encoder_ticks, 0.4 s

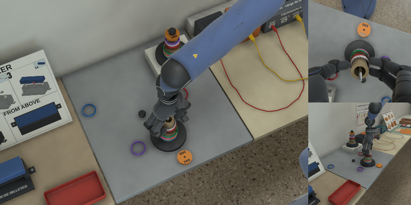R joints 120 16 -114 116 -64 19 98, 632 43 96, 0 1 -100, 0 100 1, 47, tips 0 -36 160, 15 33 160, -15 34 161. Torso joints 600. Base. Camera 46 493 1584, 40 -27 -88, -61 -79 -3
3409,2229,752,3367,1324,2261,3168,47,0,-36,160,15,33,160,-15,34,161,600,0,0,2048

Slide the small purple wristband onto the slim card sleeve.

3457,2234,767,3363,1314,2316,3088,55,0,-40,165,15,38,166,-15,38,165,600,0,0,2048
